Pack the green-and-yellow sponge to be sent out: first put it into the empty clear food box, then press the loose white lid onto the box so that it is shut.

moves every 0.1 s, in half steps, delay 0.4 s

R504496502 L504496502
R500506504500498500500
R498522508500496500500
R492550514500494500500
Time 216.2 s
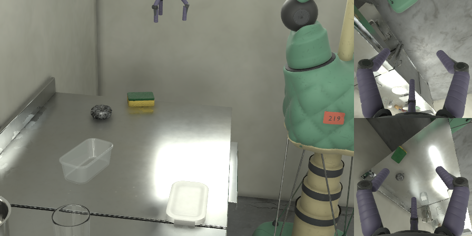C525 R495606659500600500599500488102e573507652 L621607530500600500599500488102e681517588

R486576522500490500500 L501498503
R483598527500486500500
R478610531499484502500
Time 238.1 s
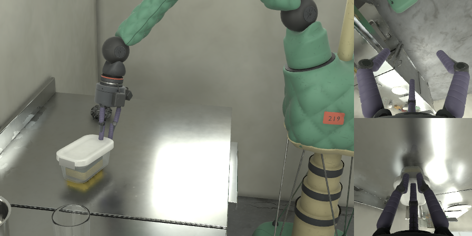C525 R454669568489597477599513505020e522559620 L621607530500600500599500488102e681517588

hold
hold
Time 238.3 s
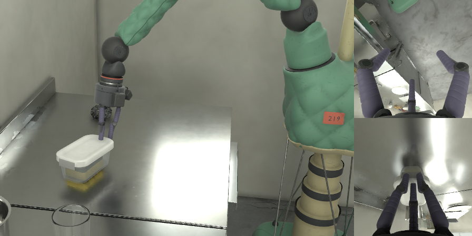C525 R454669568489597478599512505020e521559620 L621607530500600500599500488102e681517588

hold
R502496501500500500516
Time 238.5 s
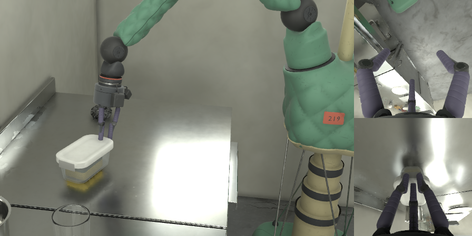C525 R454669568490598481599511505020e521560619 L621607530500600500599500488102e681517588

hold
hold
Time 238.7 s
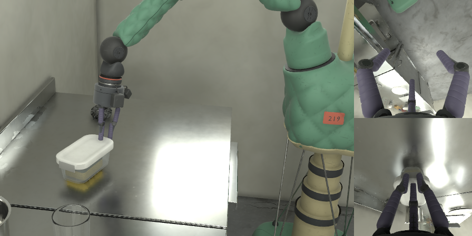C525 R454669568490598483599511506020e521560618 L621607530500600500599500488102e681517588

hold
hold
hold
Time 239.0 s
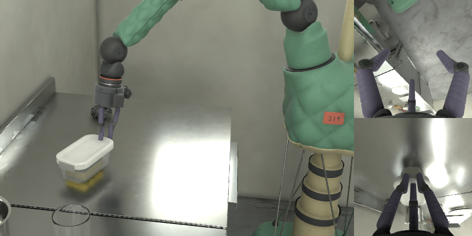C525 R454669568490598483599511506020e521560618 L621607530500600500599500488102e681517588

R504490502
R504476502
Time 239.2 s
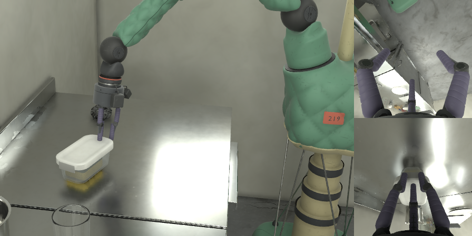C525 R454669568490598483599511506035e521560618 L621607530500600500599500488102e681517588

R497466489502500501488
R483464468504500502500
R470474443506500506473
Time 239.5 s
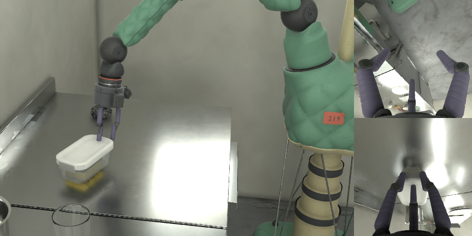C525 R454669568490598483599511506036e521560618 L621607530500600500599500488102e681517588

R458488422509500509500
R457500420509502509464
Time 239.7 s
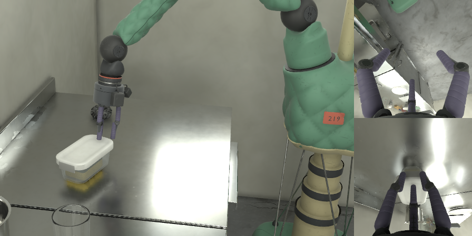C525 R454667568490598483599511506036e522559618 L621607530500600500599500488102e681517588

R463506430507502508500
R475512450505502507500
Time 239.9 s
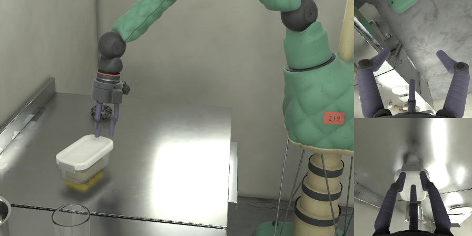C525 R452664564490598484599512506036e522559617 L622607530500600500599500488102e681517588

R487518474
R498524492501500503500
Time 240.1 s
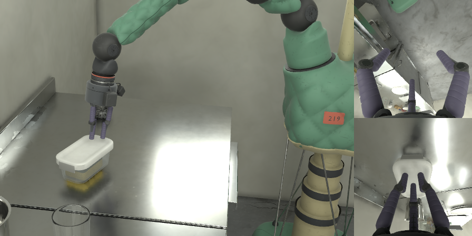C525 R448664557487598487599514506018e521564613 L621607530500600500599500488102e681517588

R505528503
R510534508
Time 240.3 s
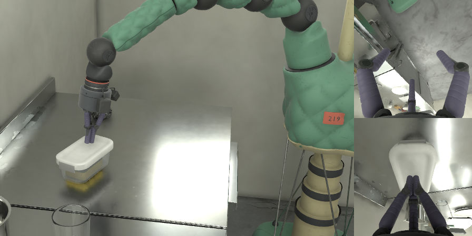C525 R445665551485598489599515506002e521572607 L621607530500600500599500488102e681517588

R515544510
R518556512
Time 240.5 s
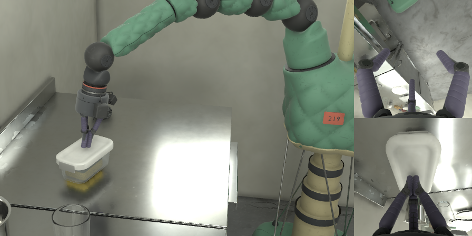C525 R443667549484598490598517506002e521577604 L621607530500600500599500488102e681516588

R520568513
R523570512
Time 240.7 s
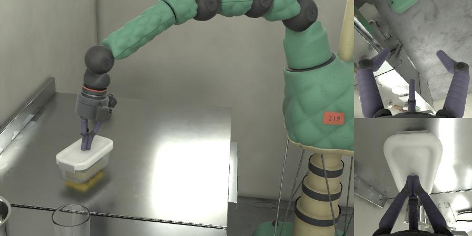C525 R443668549483598490598517506002e521579604 L622607530500600500599500488102e681516588

hold
hold
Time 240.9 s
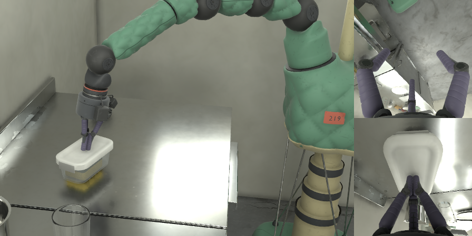C525 R443669549482598489598519505002e521579604 L622607530500600500599500488102e681516588

hold
R518554510
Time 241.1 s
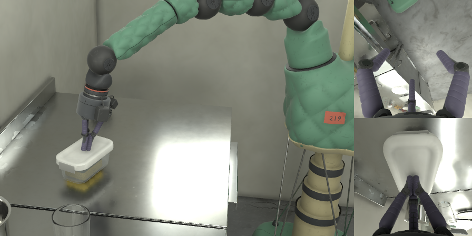C525 R444669549481597488598519505002e521579604 L622607530500600500599500488102e681517588

R514536508
R509510505
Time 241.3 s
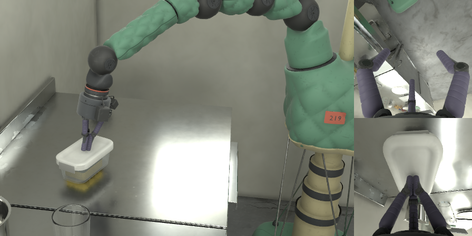C525 R444669549481597487598520505002e521579605 L622607530500600500599500488102e680517588

R507486508503498495513
R519472533496498495500
R532464563489498496530
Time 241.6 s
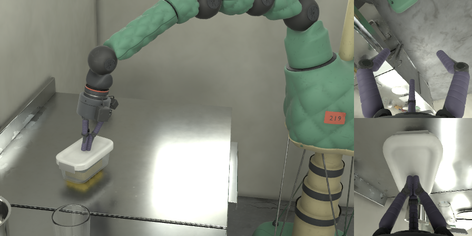C525 R444669549481597488598520505002e521579604 L622607530500600500599500488102e680517588

R545464588484498496500
R551478598482498495523
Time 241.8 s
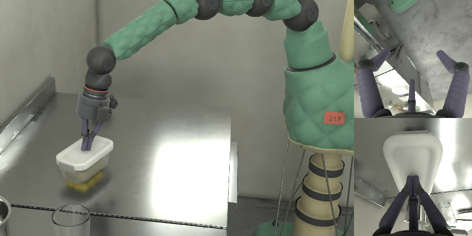C525 R443669549482598489598518505002e521579604 L622607530500600500599500488102e680517588

R545500581485498494500
R532516558489500494500
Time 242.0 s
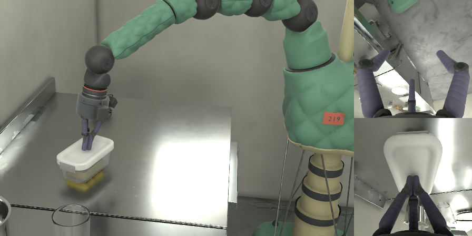C525 R444668550485598489599516506003e521576605 L621607530500600500599500488102e681517588

R517528532
R509532516
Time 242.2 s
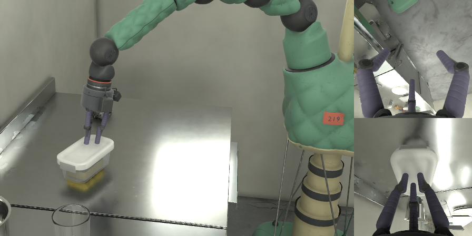C525 R447665557485598484599516506032e521566612 L621607530500600500599500488102e681516588

R503522506
hold
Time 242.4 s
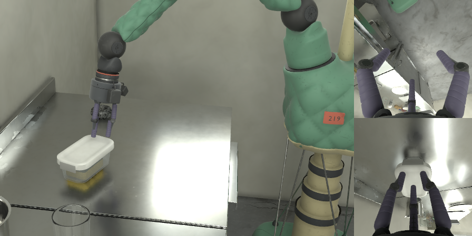C525 R452664565487597479599515506038e522558618 L622607530500600500599500488102e681516588

hold
R504498502500500500475
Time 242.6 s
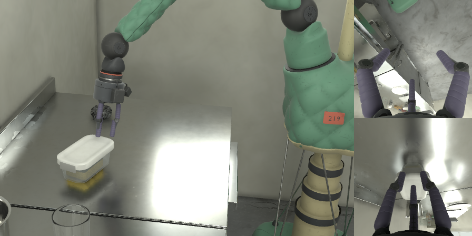C525 R453667568488597477599513505038e522558620 L621607530500600500599500488102e681517588

hold
hold
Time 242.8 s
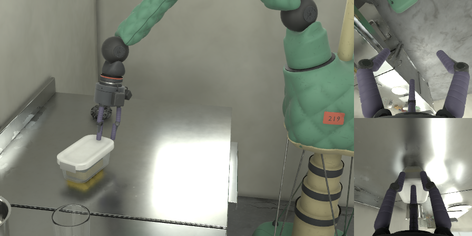C525 R453670569489597477599513505038e521559621 L621607530500600500599500488102e681517588

hold
hold
hold
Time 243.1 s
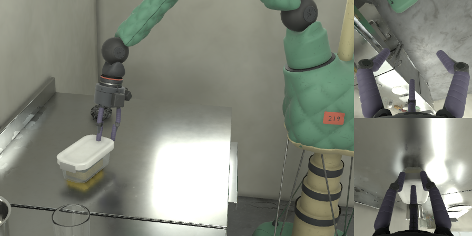C525 R453670569488597477599513505038e521559620 L621607530500600500599500488102e681517588

hold
hold
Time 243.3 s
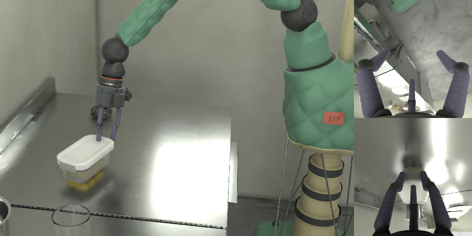C525 R453670569488597477599513505036e521559620 L621607530500600500599500488102e681517588

R502500501
R502496501500500500490
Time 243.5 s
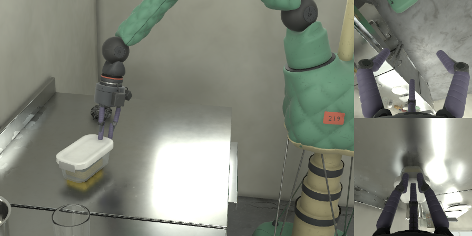C525 R454670569488597477599513505021e521559621 L622607530500600500599500488102e681517588

R502490501
R502486501
R502482501
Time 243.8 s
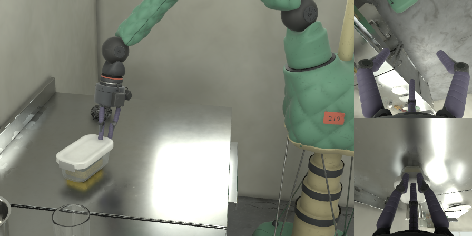C525 R453670569488597477599513505021e521559621 L621607530500600500599500488102e681517588

R502482501
hold
hold
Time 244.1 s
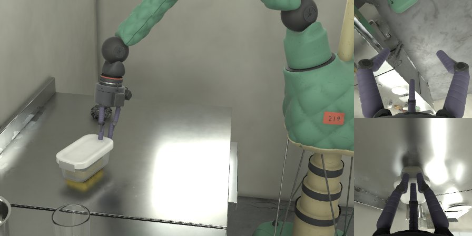C525 R454670569489597477599513505020e521559620 L621607530500600500599500488102e681517588

R502492501
hold
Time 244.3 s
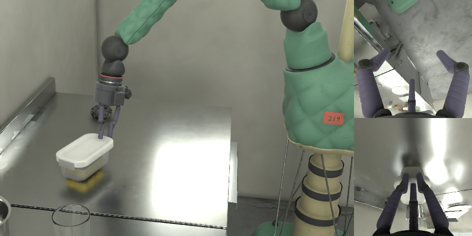C525 R453668569489597477599513505020e522558621 L621607530500600500599500488102e681517588

hold
hold
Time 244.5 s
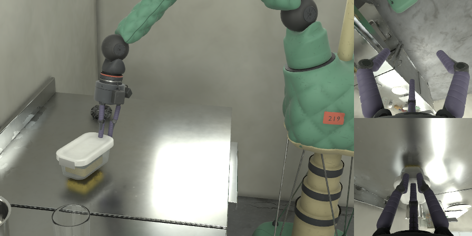C525 R454668569489597477599513505020e522558621 L621607530500600500599500488102e681517588

hold
R501504503
R501512503499500502524
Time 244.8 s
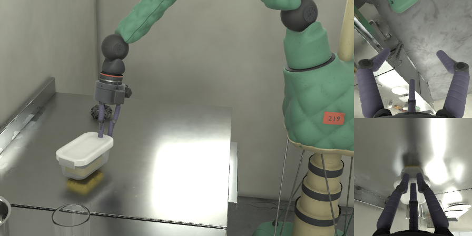C525 R454668569489597477599513505020e522558621 L621607530500600500599500488102e681517588

R503512504
R504506502
hold
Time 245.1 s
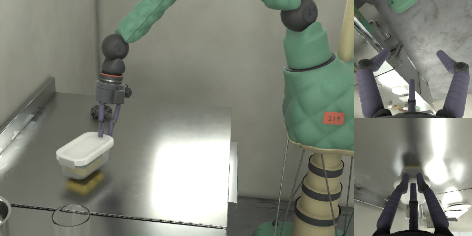C525 R454668569489597477599513505020e522558621 L621607530500600500599500488102e681517588

hold
hold
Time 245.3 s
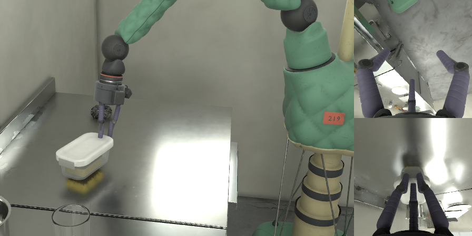C525 R453669569488597477599513505020e522558621 L621607530500600500599500488102e681517588

R502492501
R502478501
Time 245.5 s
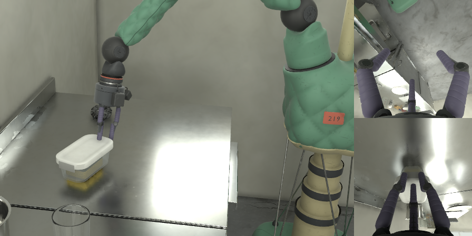C525 R453670569488597477599513505037e521559621 L621607530500600500599500488102e681517588

R504456502500500500510
R516428509
R533406518500500500531
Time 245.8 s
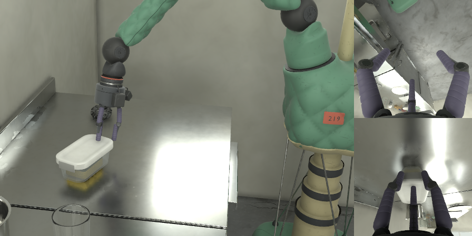C525 R454670569488597477599513505044e521559621 L621607530500600500599500488102e681517588

R554396530
R569396540500500500540
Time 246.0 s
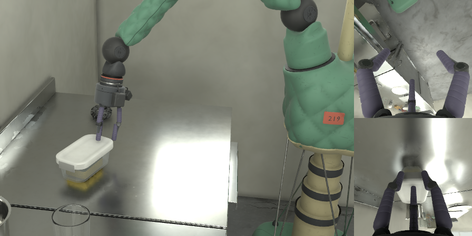C525 R453669569488597477599513505044e522558621 L621607530500600500599500488102e681517588

R578402545501500498532
R576412544501500498521
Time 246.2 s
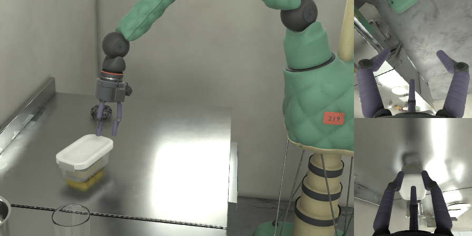C525 R454664569488597477599514505044e523555622 L621607530500600500599500488102e681517588

R565430535
R547448526
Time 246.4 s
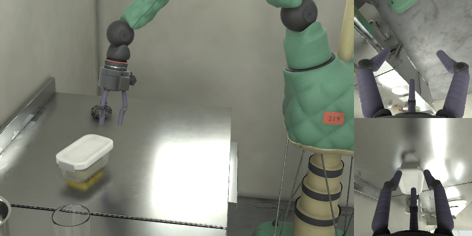C525 R458656571488597477599514505063e527547624 L621607530500600500599500488102e681517588

R530470516
R514484508
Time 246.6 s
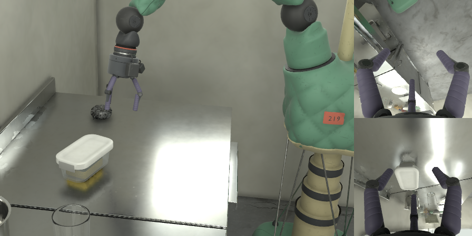C525 R464647575487596477599514505095e532538628 L622607530500600500599500488102e681517588

hold
hold
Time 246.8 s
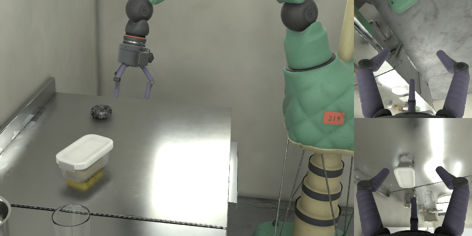C525 R470641578487596477599514505102e538531632 L622607530500600500599500488102e681517588

hold
hold
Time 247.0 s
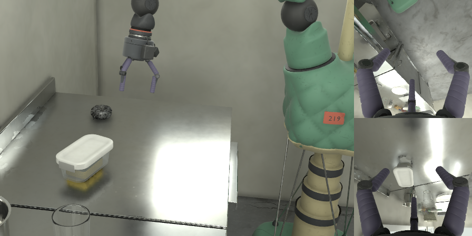C525 R473638579488597477599514505102e540528633 L622607530500600500599500488102e681517588

hold
hold
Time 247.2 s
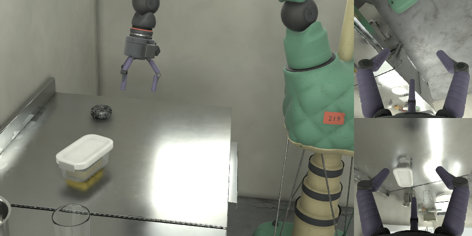C525 R473637580488597477599513505102e540528634 L621607530500600500599500488102e681517588

hold
hold
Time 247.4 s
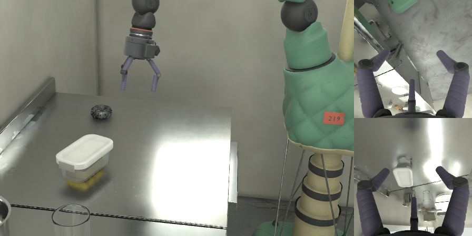C525 R473637580488597477599513505102e540528634 L621607530500600500599500488102e681517588

hold
hold
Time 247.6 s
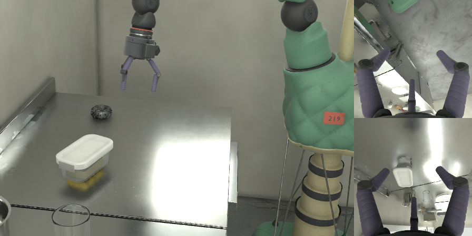C525 R473637580488597477599513505102e540528634 L621607530500600500599500488102e681517588

hold
hold
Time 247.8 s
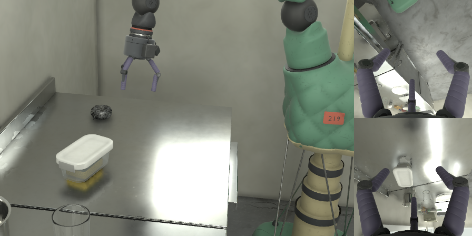C525 R473637580488597477599513505102e540528634 L621607530500600500599500488102e681517588

hold
hold
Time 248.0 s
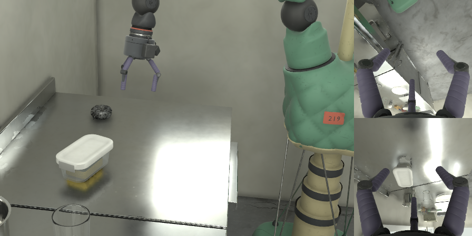C525 R473637580488597477599513505102e540528634 L621607530500600500599500488102e681517588

done
